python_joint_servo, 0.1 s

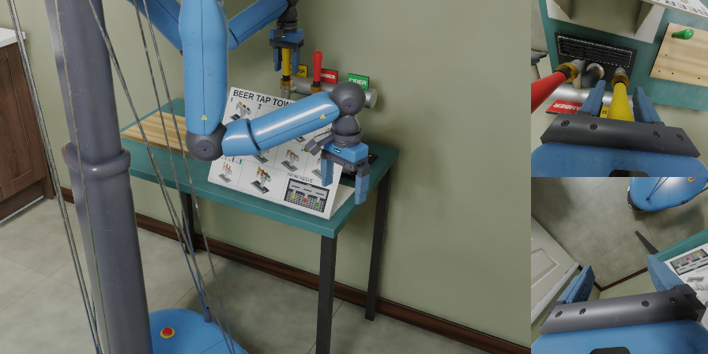R joints 41 -10 125 0 -113 -41, 290 -401 241, 1 -1 -100, 0 100 -1, 94. L joints -8 31 83 0 -113 28, 601 145 308, 1 0 -100, -35 94 0, 50. Torso joints 825. Base. Camera -616 -1202 969, 55 66 -50, 76 -64 -1
right.servo_j([0.723, -0.181, 2.180, 0.001, -1.980, -0.724])
right.gripper.move(0.094)
left.servo_j([-0.135, 0.538, 1.448, 0.000, -1.977, 0.494])
left.gripper.move(0.050)
torso.move(0.825)
base.move(0.000, 0.000, 0.000)

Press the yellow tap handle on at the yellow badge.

right.servo_j([0.725, -0.183, 2.183, 0.001, -1.980, -0.726])
left.servo_j([-0.146, 0.442, 1.643, -0.002, -1.966, 0.503])
